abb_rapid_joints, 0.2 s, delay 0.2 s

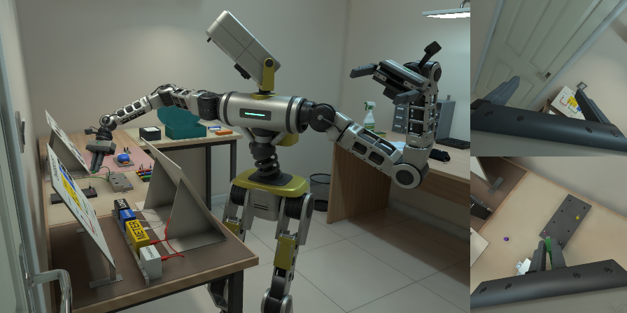R joints 79 114 -107 76 -41 51 -76, 246 -664 105, 55 13 -82, 24 -97 1, 12. L joints 11 61 63 120 -79 83 22, 339 406 514, 91 -41 -10, -34 -85 40, 110. Torso joints 427. Base. Camera 1191 522 581, -84 -46 -28, -49 87 2
T_ROB_R: MoveAbsJ [79.5,113.9,-106.9,75.5,-41.3,50.6,-76.1], vmax, fine, tool0;
T_ROB_R: g_MoveTo 11.6;
T_ROB_L: MoveAbsJ [10.6,61.4,62.8,120.1,-78.8,82.7,22.1], vmax, fine, tool0;
T_ROB_L: g_MoveTo 110.0;
Set_torso [427.2];
Set_base [0.0,0.0,0.0];

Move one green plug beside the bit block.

T_ROB_R: MoveAbsJ [84.6,110.6,-114.3,77.0,-39.3,55.0,-90.4], vmax, fine, tool0;
T_ROB_R: g_MoveTo 0.0;
T_ROB_L: MoveAbsJ [10.8,61.9,62.6,119.8,-78.6,82.6,22.3], vmax, fine, tool0;
Set_torso [424.8];
